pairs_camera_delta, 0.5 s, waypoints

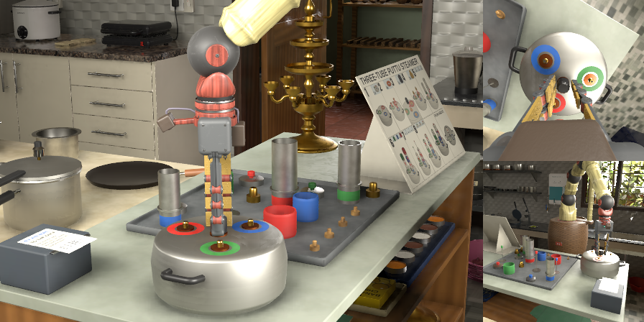R -39 96 1337, 2 96 27, -1 27 -96, 35. Base. Camera 571, -1 -96 -26

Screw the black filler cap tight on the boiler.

position x=+0 y=+0 z=+0 rotation rx=+0.0 ry=+0.1 rz=+0.0 grip=-14 | base forward=+0 left=+0 turn_left=+0.0
